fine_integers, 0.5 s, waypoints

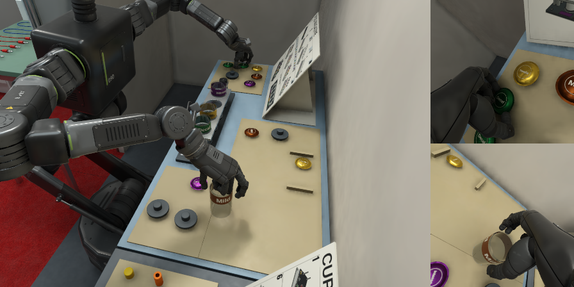R 519 -310 84, 0 0 -100, 100 1 0, 71, tips 15 4 124, 23 89 126, 6 89 126, -10 40 66, -21 40 59. L 426 518 -2, 0 0 -100, -49 -87 0, 28, tips 16 -17 108, 16 -76 108, 6 -44 71, -10 -40 64, -22 -39 57. Base. Camera 630 -805 660, -19 74 -65, 97 25 0
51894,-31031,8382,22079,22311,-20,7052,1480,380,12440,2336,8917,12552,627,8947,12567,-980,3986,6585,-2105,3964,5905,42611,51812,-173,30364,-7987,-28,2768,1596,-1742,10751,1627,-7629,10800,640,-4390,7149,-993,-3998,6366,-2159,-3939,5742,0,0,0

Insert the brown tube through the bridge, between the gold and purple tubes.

51897,-31037,8374,22075,22237,-186,7110,1518,355,12444,2330,8899,12552,623,8929,12565,-985,4030,6599,-2080,3961,5906,42636,51816,1578,30333,-8006,-59,1078,1597,-2258,10561,1702,-7076,10658,641,-4394,6685,-985,-4042,5949,-2092,-4063,5368,-27,26,4
